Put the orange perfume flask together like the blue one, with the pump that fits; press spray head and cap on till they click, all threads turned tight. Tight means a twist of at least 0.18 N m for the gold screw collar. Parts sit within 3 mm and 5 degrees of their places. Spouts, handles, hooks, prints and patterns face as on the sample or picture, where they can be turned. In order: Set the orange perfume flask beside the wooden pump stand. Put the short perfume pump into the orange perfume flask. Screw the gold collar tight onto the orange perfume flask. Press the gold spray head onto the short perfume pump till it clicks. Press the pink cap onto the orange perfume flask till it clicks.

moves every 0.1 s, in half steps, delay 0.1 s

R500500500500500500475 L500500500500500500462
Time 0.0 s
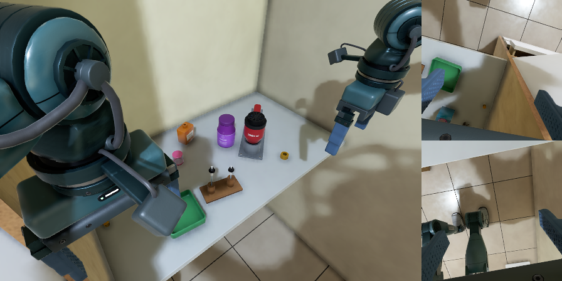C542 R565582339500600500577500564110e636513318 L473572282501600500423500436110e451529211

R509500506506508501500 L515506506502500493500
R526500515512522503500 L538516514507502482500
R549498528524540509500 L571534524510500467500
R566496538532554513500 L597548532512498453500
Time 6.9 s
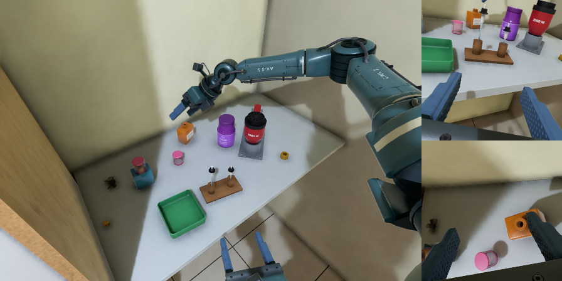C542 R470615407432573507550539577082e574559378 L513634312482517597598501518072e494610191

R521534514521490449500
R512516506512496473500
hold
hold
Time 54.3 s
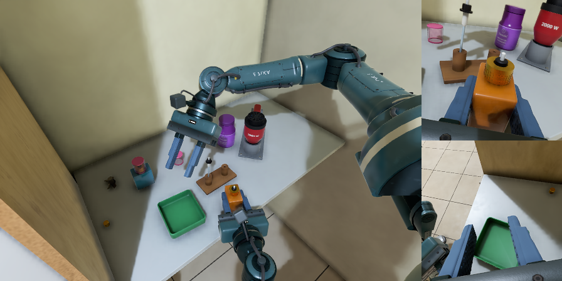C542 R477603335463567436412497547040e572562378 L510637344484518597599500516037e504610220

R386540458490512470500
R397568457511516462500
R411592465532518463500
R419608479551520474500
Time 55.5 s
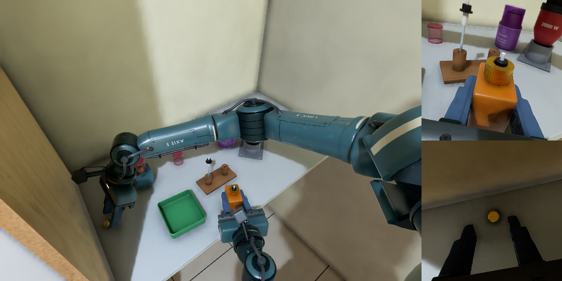C542 R429641328465590473439500580040e522584357 L510637344484517597599500516037e504610220

hold
hold
R500502500
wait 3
R493506498
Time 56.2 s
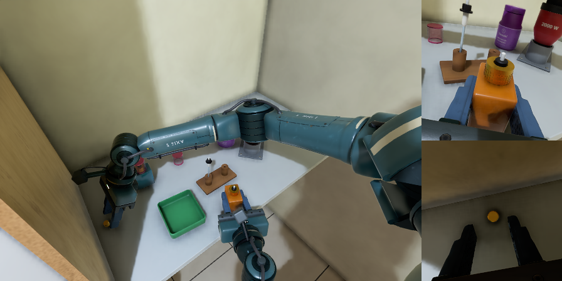C542 R429641328465590473439500580040e522584356 L510637344484517597599500516037e504610220

R485512494
R481516492502500499500
R485514494
R492508496
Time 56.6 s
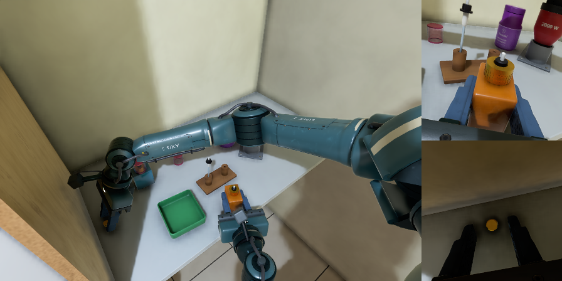C542 R427643327465590473439500580040e519585354 L510637344484517597599500516037e504610220

hold
hold
R500500500500500500460
R500502500
hold
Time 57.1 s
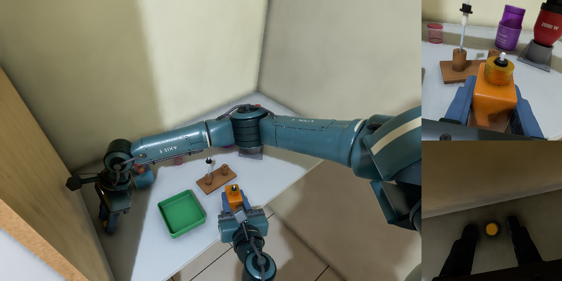C542 R426644327465590474439500580035e518585353 L510637344484517597599500516037e504610220

hold
hold
hold
hold
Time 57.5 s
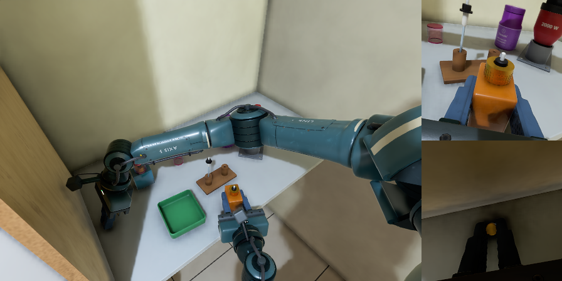C542 R426644327465590474439500580013e518585353 L510637344484517597599500516037e504610220

hold
R506478501502494499500
R518456504504486499500
R553442510508468497500
R590442517510450493500
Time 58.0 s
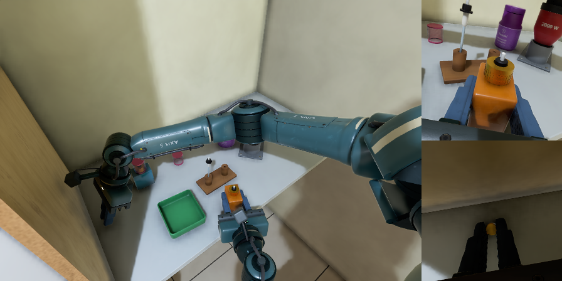C542 R427640327467591474436499577013e519583354 L510637344484517597599500516037e504610220

R617442522510438493500
R631446524508432491500
R636452525507430492500
R636454525502428493500
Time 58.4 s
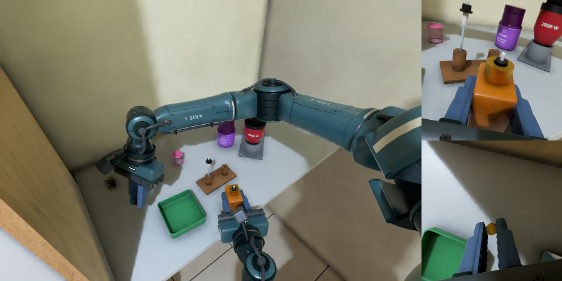C542 R453627332485594470408498539013e532577366 L510637344484517597599500516037e504610220

R638458526500428493500
R638460526497430492500
R640462527492430493500
R640466527490430493500
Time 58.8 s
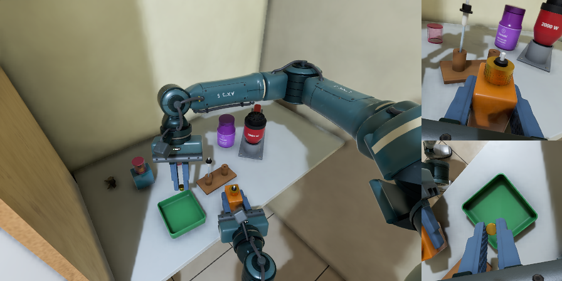C542 R481618337504594467401501490013e549570375 L510637344484517597599500516037e504610220

R632476526488436494500
R617490522486444495500
R578514514490460497500
R538532507493476498500
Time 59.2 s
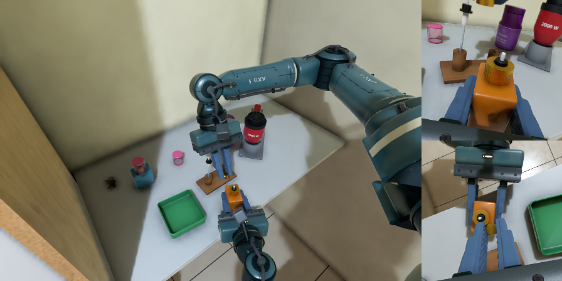C542 R504614341520591465412501452013e567563378 L510637344484517597599500516037e504610220

R512528503
R503512500
hold
R500500500
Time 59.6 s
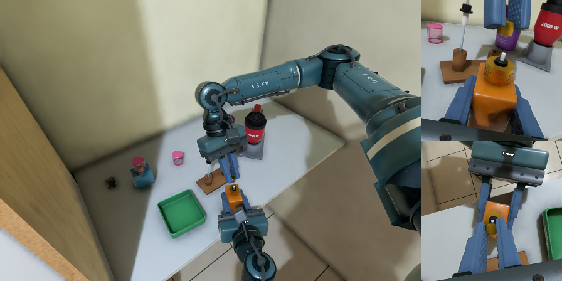C542 R509619342525590464418500443013e569562378 L510637344484517597599500516037e504610220

R500500500
R502506493
R506514488
R506522491
R502524496
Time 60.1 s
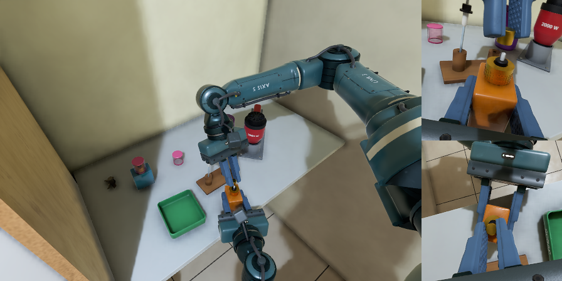C542 R510621341525590465418500443013e569563378 L510637344484517597599500516037e504610220

R500524500
R498524501
R500534503
R500542503
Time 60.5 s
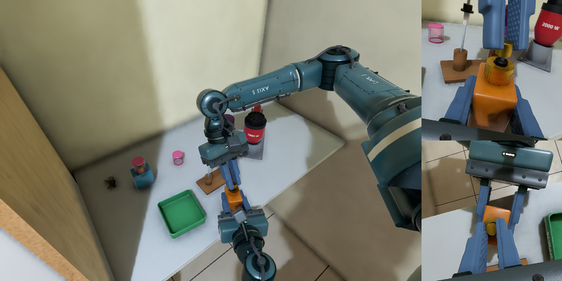C542 R510623340525590463418500443013e569563378 L510637344484517597599499517037e504610220

R500532503
R501526502
R501512502
R501500502
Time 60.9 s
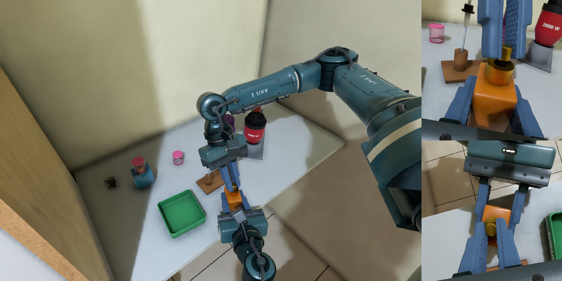C542 R510625340525590463418500443013e568564378 L510637344484517597599499517037e504610220

R501498502
R500496500
hold
hold
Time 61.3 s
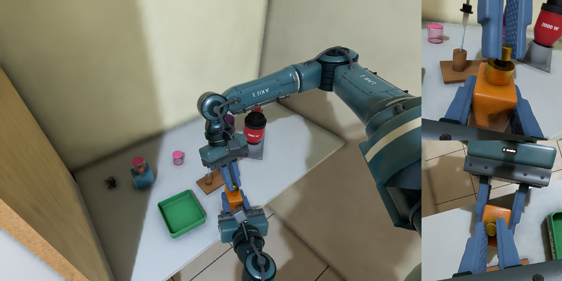C542 R510625341525590465418501443013e569563378 L510637344484517597599500517037e504610220

hold
R498496501
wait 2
R500496500500500500527
hold
R500498500
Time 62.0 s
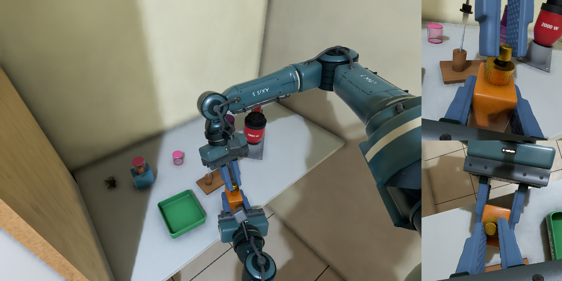C542 R510624341525590465418500443021e569563378 L510637344484518597599500516037e504610220

hold
hold
hold
R500502500511512502500
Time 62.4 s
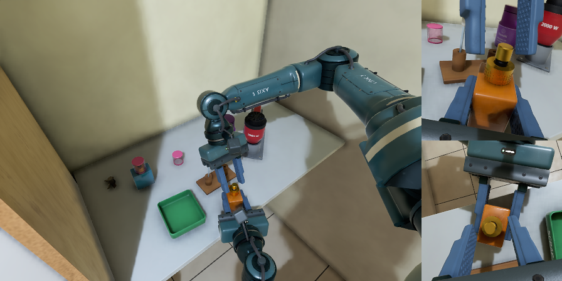C542 R510624341525590465418500443040e569563378 L510637344484517597599500516037e504610220

R500502497531536504500
R500500497542560506500
R502498499541576504500
R500498500535584503500
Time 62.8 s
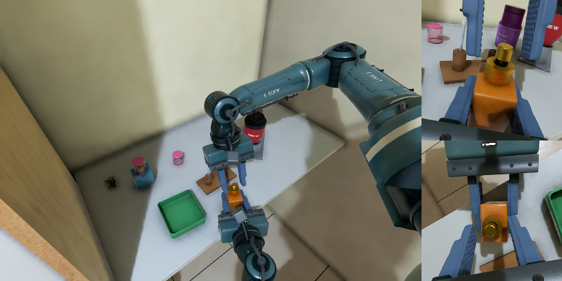C542 R510624340514597480404508472040e572561378 L510637344484517597599500516037e504610220

R500498500532586506500
R500500497526588508500
R502500499520588507500
R500500500512568506500
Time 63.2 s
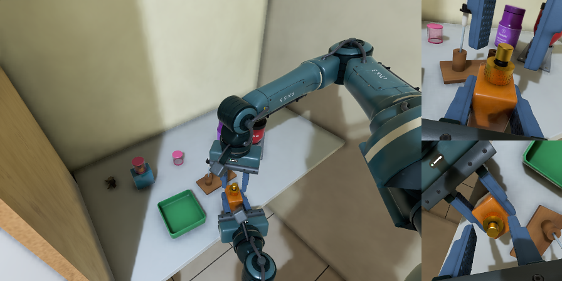C542 R510624340502600496406503535040e575559378 L510637344484517597599500516037e504610220

R500498500504534502500
R500500500500510500500
hold
hold
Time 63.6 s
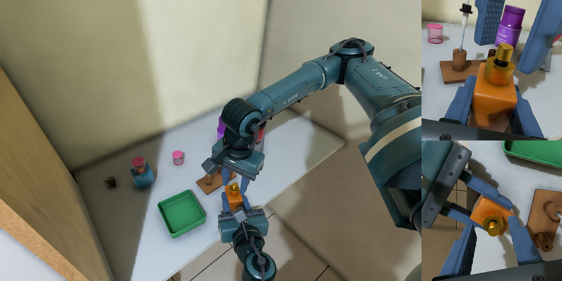C542 R510624340499600500417500555040e575559378 L510637344484517597599500516037e504610220

R500478500500500500521
R497454502
R483436518
R467432535
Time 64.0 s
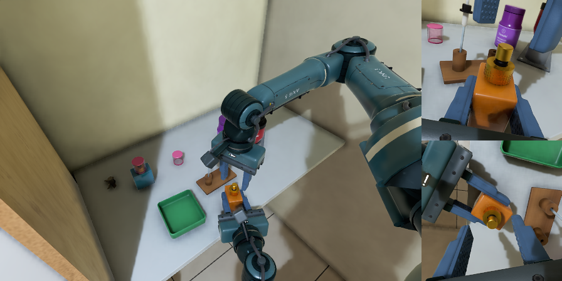C542 R510618341499600500417499555053e575558378 L510637344484517597599500516037e504610220

R442438559
R422452579502500499500e448516504
R411472592
R408492597502502499500
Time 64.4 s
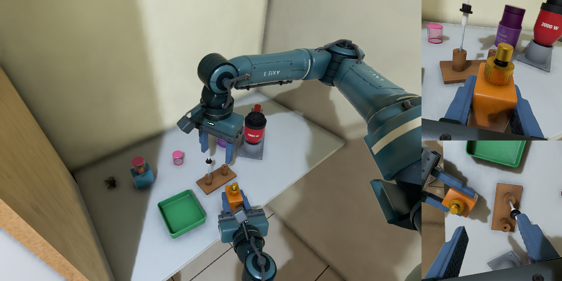C542 R497606354500600500417500555061e569560378 L510637344484517597599500516037e504610219

R409516596
R411536595
R419562586
R429582576
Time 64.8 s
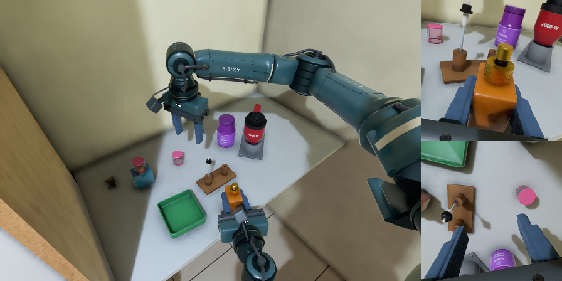C542 R478610373501600499417501556061e554565376 L510637344484517597599500516037e504610219

R448598557503502500500
R466602538
R483588520
R494566509
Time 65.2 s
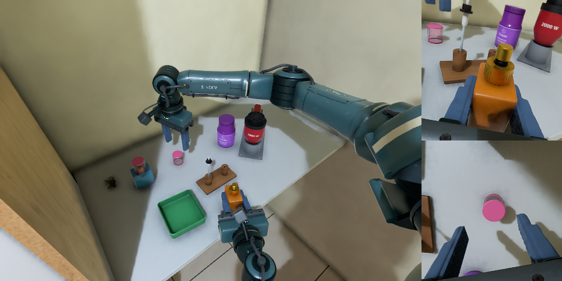C542 R469626383501600499418502557061e543572372 L510637344484517597599500516037e504610219

R500534503
R500512500
hold
hold
R499514496501500502500
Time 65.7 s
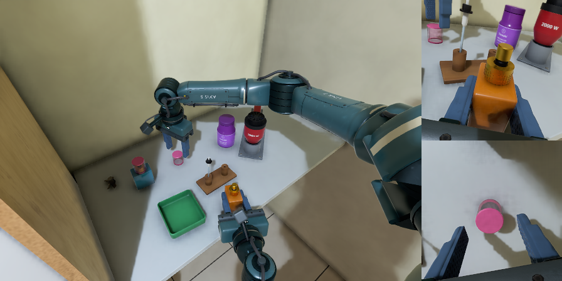C542 R468635384501600500418501557061e542575371 L510637344484517597599500516037e504610219

R498526491
R498530491
R496524495
R499516498
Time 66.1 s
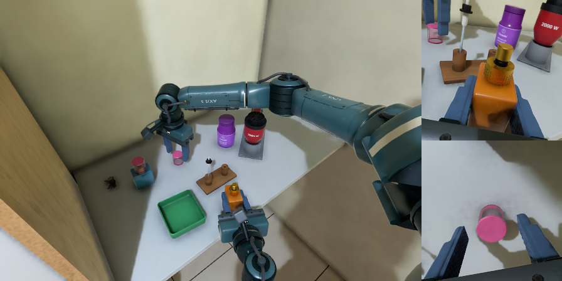C542 R468638383500600500418500557061e542576371 L510637344484517597599500516037e504610220

hold
R500500500
R500500500500500500460
R500500500500500500460
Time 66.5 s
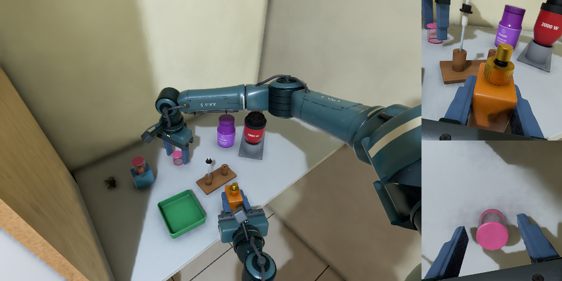C542 R468641383500600500418500557061e541577370 L510637344484517597599500516037e504610220

R500500500500500500460
R500500500500500500460
R500500500500500500460
R500500500500500500466
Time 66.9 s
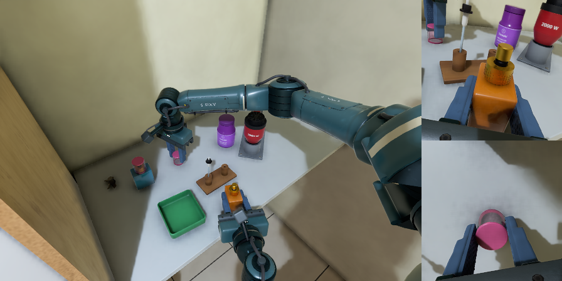C542 R468641383500600500418500557034e541577370 L510637344484517597599500516037e504610220

hold
hold
R502476499
R505450496
R515418486
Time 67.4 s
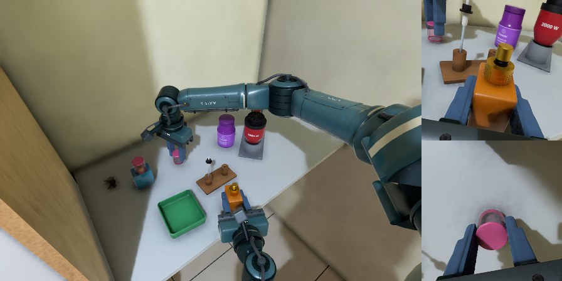C542 R468638383500600500418500557033e542577371 L510637344484517597599500516037e504610219

R527400472e533458520
R542390456
R557394442
R571408429
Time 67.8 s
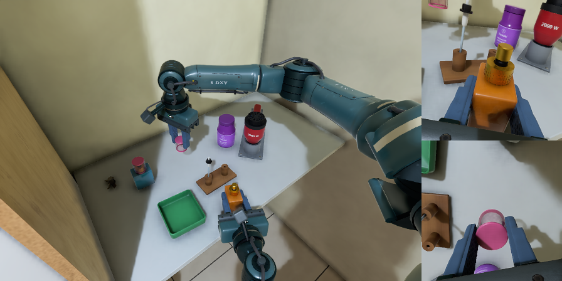C542 R473620377499600501418499557033e549569375 L510637344484517597599500516037e504610220

R583424420
R591450411
R595476406
R596508405
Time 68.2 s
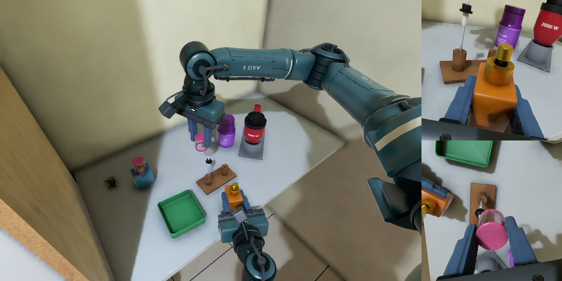C542 R492604359499600502418498557033e562562378 L510637344484517597599500516037e504610220

R593530410
R573536427496500498500
R550530450
R525518474
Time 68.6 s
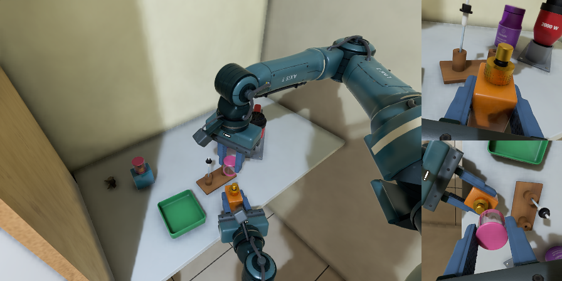C542 R508609343500600501418499557033e574558378 L510637344484517597599500516037e504610220

hold
hold
hold
R499518498
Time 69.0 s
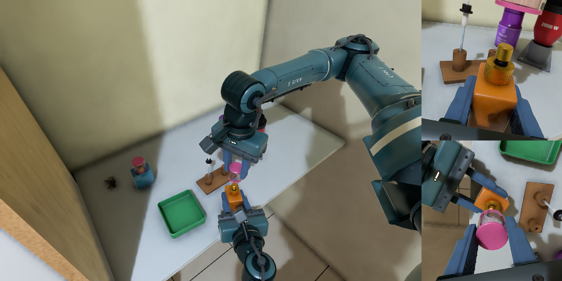C542 R510610341500600500418500557033e576557378 L510637344484517597599500516037e504610220

R500536497
R500542497
R499536498
R500530500
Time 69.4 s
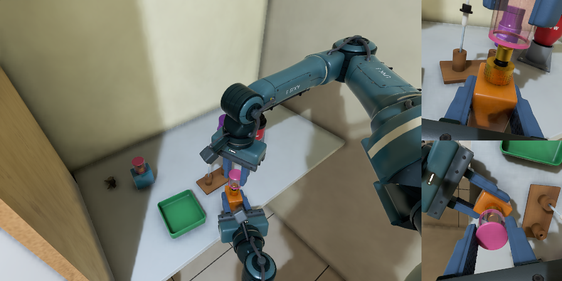C542 R510617340500600500418500557033e575558378 L510637344484517597599500516037e504610219

R500526500
R500524500
R500524500
R500524500
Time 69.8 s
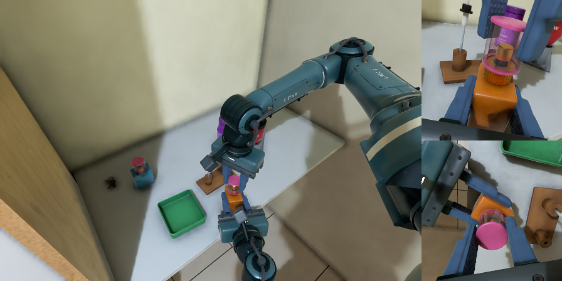C542 R510622340500600500418500557033e575559378 L510637344484517597599500516037e504610219

R500524500
R502522499
R502522499
R502532499
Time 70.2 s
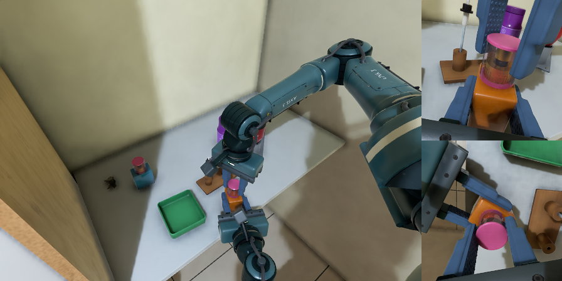C542 R510626340499600501418499557033e574559378 L510637344484517597599499516037e504610219

R503538500
R503540500
R503538500
R503530500
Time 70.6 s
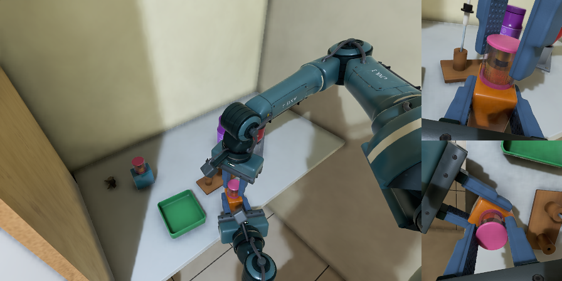C542 R510626340499600501418499557033e574560378 L510637344484518597599499517037e504610220

R503522500
R503514500
R503506500
hold
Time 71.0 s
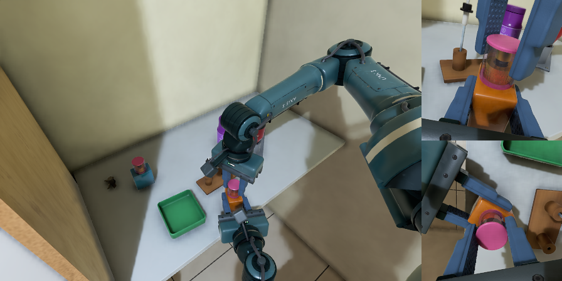C542 R510626340500600501418499557033e574560378 L510637344484518597599499516037e504609220

hold
hold
R500500497
R500498497
R500496497
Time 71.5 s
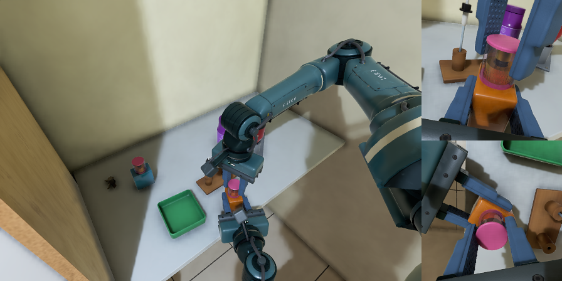C542 R510626341500600501418499557033e574559378 L510637344484518597599499516037e504609220

hold
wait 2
R502498499497500500512 L498502501500500500525
hold
hold
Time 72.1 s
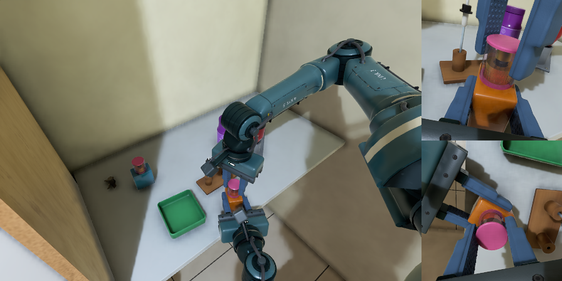C542 R510626341499600501418499557034e575559378 L510637344484518597599499516038e504610219

hold
hold
hold
R500492500
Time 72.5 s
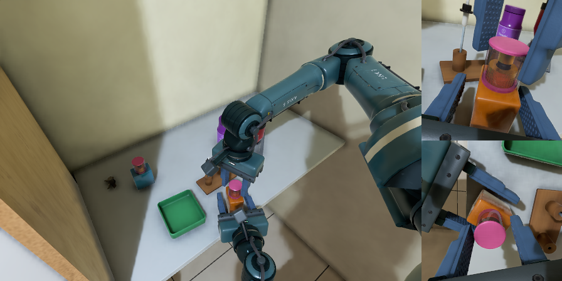C542 R510625340500600500418500557045e575559378 L510637344484518597599500516062e504610220

R500474500
R500458500 L503498490
R500448500 L506492471
R498438501 L508488454
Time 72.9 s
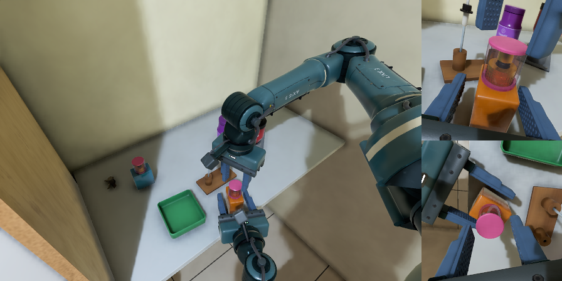C542 R510621340500600500418500557045e575558378 L510637344484518597599499516062e504610219

R498426501 L509484446
R500428500 L509478443
R500440500 L510468440
R499462498 L509462443
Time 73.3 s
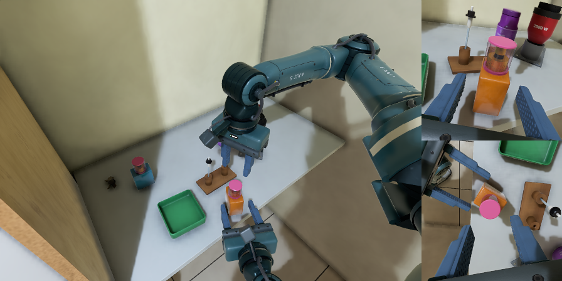C542 R510605340499600500418500557045e576557378 L512633331484518597599500516062e498609210

L508464454
R500498500 L506474471
L502488486
hold
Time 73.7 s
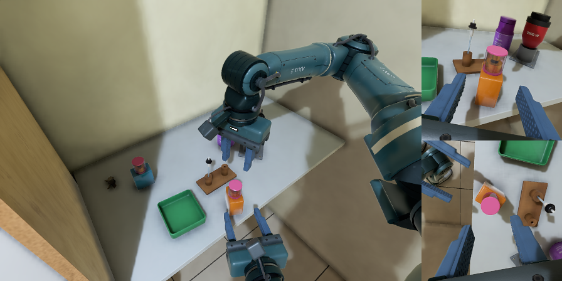C542 R510601340500600500418500557045e575557378 L514626323484518597599500516062e492605202

hold
hold
hold
hold
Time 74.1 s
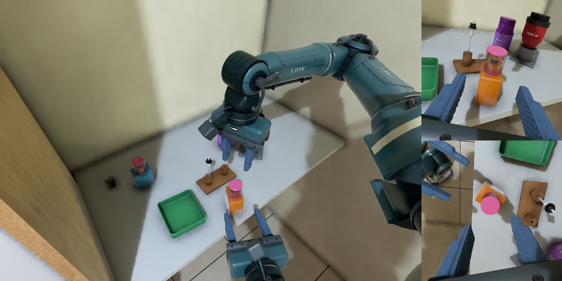C542 R510601340500600500418500557045e575557378 L514626322484518597599500516062e492605202

hold
hold
hold
hold
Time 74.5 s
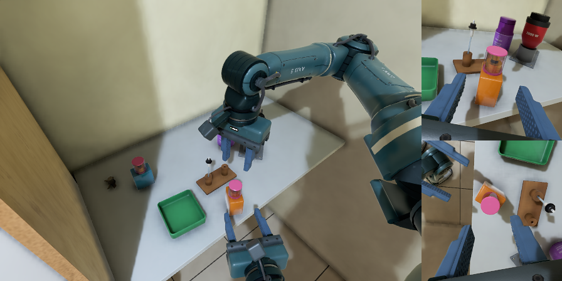C542 R510601340500600500418500557045e575557378 L514626322484518597599500516062e492605202

done
